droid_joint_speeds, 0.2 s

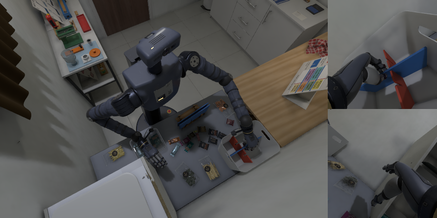R joints -44 33 -10 129 -100 -24 114, 371 -233 153, 79 4 -62, 61 13 78, 96, tips 15 -12 123, 21 106 124, 4 106 125, -13 107 122, -28 104 102. L joints 38 41 -43 84 36 -51 25, 648 274 114, 12 -2 -99, -98 13 -12, 1, tips 15 -38 124, 24 -55 125, 6 -55 125, -10 -43 56, -22 -42 51. Torso joints 740. Base. Camera 513 -277 1274, -34 23 -91, 62 79 -3

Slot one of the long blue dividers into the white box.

[0.00, 0.00, 0.00, 0.00, 0.00, 0.00, -0.01, 0.00, 0.000, 0.000, 0.000, 0.000, 0.000, 0.000, 0.000, 0.000, 0.000, 0.000, 0.000, 0.000, 0.000, 0.000, 0.000, 0.00, 0.00, 0.00, -0.01, 0.00, 0.00, 0.00, 0.95, -0.006, 0.068, 0.021, 0.005, -0.036, 0.010, 0.003, -0.035, 0.010, 0.000, 0.000, 0.000, 0.000, 0.000, 0.000, 0.000, 0.000, 0.000, 0.00]
